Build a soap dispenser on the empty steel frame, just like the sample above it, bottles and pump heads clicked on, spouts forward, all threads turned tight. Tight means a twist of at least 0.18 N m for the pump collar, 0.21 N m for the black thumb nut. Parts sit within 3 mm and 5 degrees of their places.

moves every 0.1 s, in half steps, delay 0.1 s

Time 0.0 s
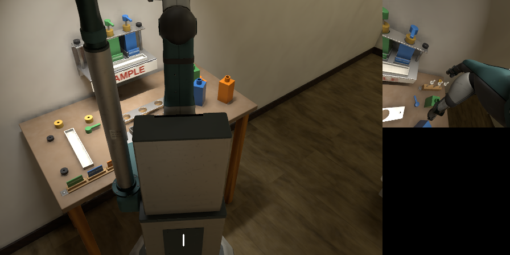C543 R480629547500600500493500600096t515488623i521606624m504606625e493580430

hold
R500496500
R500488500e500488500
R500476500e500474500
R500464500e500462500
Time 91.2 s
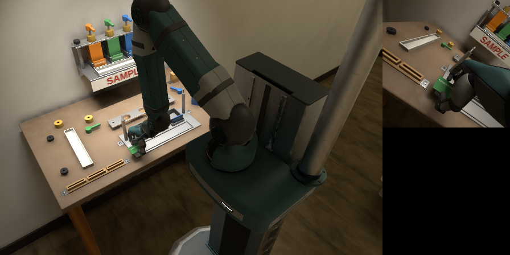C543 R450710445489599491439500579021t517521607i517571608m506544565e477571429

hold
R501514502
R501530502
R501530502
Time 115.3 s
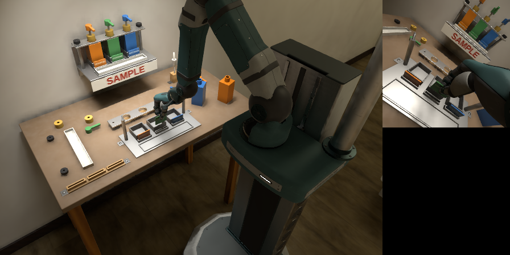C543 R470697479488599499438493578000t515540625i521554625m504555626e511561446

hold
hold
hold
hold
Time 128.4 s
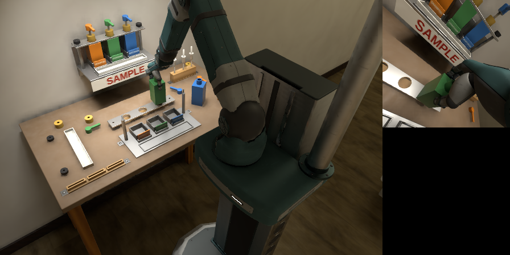C543 R465687523505600503449500586047t515514625i521576625m504576625e506567447

hold
R497486473500498500500
R496476446500494500500
R497480417500492500500
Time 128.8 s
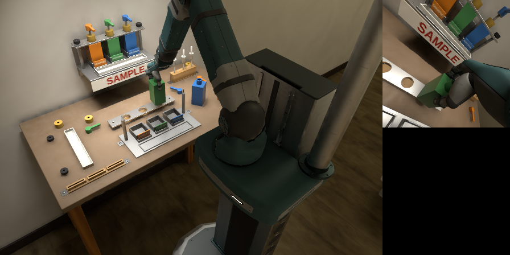C543 R464685520505600503448500586047t515514625i521576625m504576625e506565446

R497490400497490499500
R500494396497490499500
R503496401497490499500
R503504422497492499500
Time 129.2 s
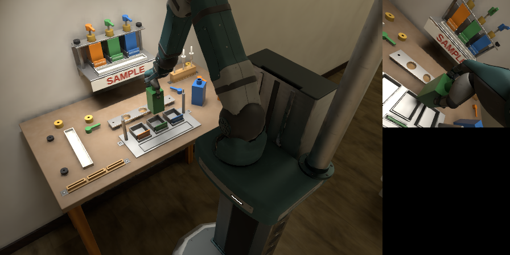C543 R465682499504600503442500582047t515514625i521576625m504576625e507557436

R501512450497494499500
R498516475
R499516491
R501512497
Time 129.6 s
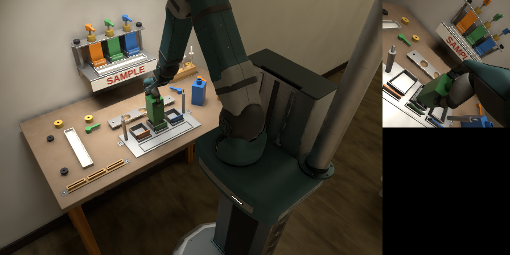C543 R465685490505600502440502580047t515514625i521576625m504576625e506554432

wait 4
R500500500
hold
hold
R499516498
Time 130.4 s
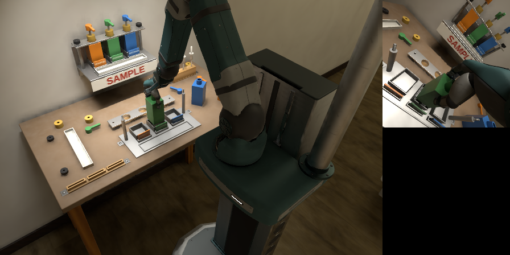C543 R465686489505600502440502580047t515514625i521576625m504576625e506555433

R499532498
R498536501
R500534500
R502528499
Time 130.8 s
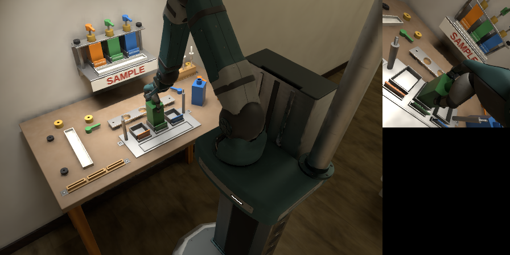C543 R465692489505600501440502580047t515514625i521576625m504576625e503559437

R502522499
R501520497
R501526497
hold
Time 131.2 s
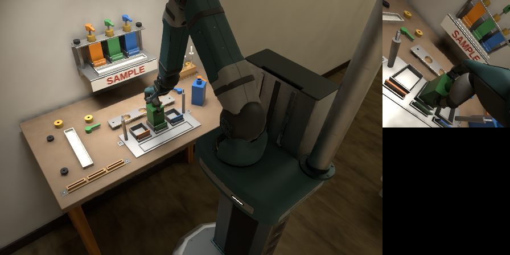C543 R465695489504600502440501580047t515513625i520575625m504576625e502561439

hold
R502512499
R502502499
R500496500
R500492500
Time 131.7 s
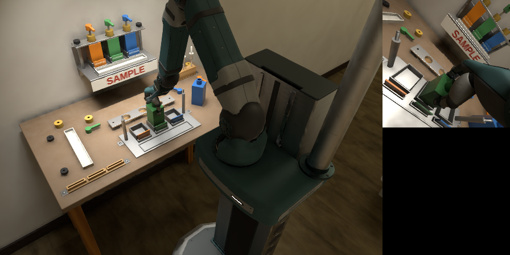C543 R465695489505600502440502580047t515513625i521575625m504576625e502561439

R500492500
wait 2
R500494500t501523496i500486497m500493498
R500496500t499500500i500499500m500499500
Rt500498500i500502500m500502500
Rt500496500i500504500m500504500
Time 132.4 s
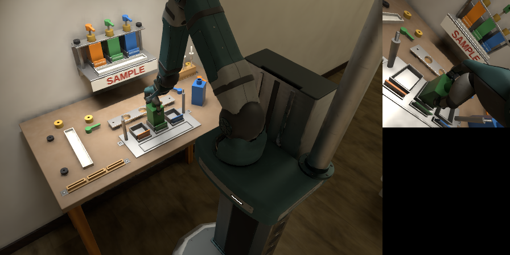C543 R465695489505600502440501580050t515511625i521576625m504576625e502561438

Rt500492499i500510500m500510500
R499496498t500482499i500520500m500520500
R490476488500498500500t500487499i500516500m500516500
R477454475498494501500t500494500
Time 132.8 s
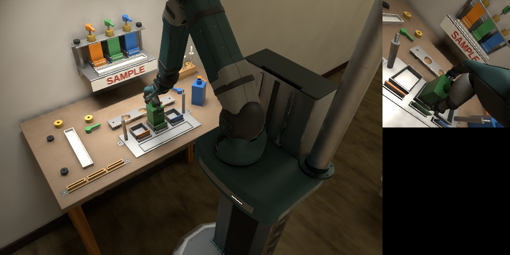C543 R464693489505600502439502580078t515498624i521592626m504591626e502560438

R458448453499488503500t500501500
R445452436499484503500
R440456429498484504500
R445460428497484502500t500501500
